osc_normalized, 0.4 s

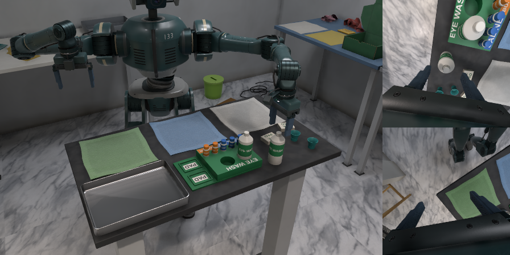R 289 -301 1025, 0 1 -100, 0 100 1, 110. L 545 425 952, -1 1 -100, -94 -35 0, 72. Base. Camera 1494 45 1575, -84 6 -54, 8 100 -1

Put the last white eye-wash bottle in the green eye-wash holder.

[0.000, 0.000, 0.000, 0.000, 0.000, 0.000, -1.00, 0.000, 0.000, -0.127, 0.000, 0.000, 0.000, -0.31, 0.000, 0.000, 0.000]
